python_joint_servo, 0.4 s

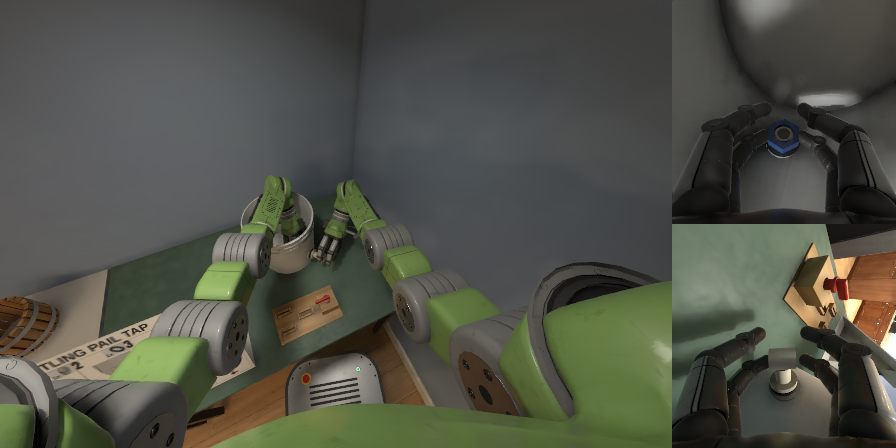R joints -6 39 14 22 155 141 -14, 483 -35 71, -58 41 -71, -59 38 71, 38, tips 18 -28 147, 18 26 147, -18 26 146, -18 -22 145. L joints -10 42 17 19 149 127 -63, 536 54 66, -43 -18 -89, 81 -50 -29, 27, tips 18 21 147, 18 -21 146, -18 -23 147, -18 23 147. Torso joints 718. Base. Camera 107 -11 815, 57 -9 -82, -15 -99 0
right.servo_j([-0.109, 0.678, 0.251, 0.390, 2.705, 2.465, -0.240])
right.gripper.move(0.038)
right.move_thumb(0.018, -0.028, 0.147)
right.move_index(0.018, 0.026, 0.147)
right.move_middle(-0.018, 0.026, 0.146)
right.move_ring(-0.018, -0.022, 0.145)
left.servo_j([-0.176, 0.739, 0.305, 0.328, 2.608, 2.223, -1.107])
left.gripper.move(0.027)
left.move_thumb(0.018, 0.021, 0.147)
left.move_index(0.018, -0.021, 0.146)
left.move_middle(-0.018, -0.023, 0.147)
left.move_ring(-0.018, 0.023, 0.147)
torso.move(0.718)
base.move(0.000, 0.000, 0.000)

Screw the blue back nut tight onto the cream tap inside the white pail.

right.servo_j([-0.152, 0.409, 0.465, 0.641, 2.585, 2.520, -0.199])
right.gripper.move(0.051)
right.move_thumb(0.018, -0.034, 0.147)
right.move_index(0.018, 0.034, 0.147)
right.move_middle(-0.018, 0.034, 0.147)
right.move_ring(-0.018, -0.034, 0.146)
left.servo_j([-0.176, 0.744, 0.277, 0.352, 2.607, 2.222, -1.104])
left.move_index(0.018, -0.021, 0.147)
left.move_middle(-0.018, 0.014, 0.129)
left.move_ring(-0.018, -0.014, 0.129)
torso.move(0.721)
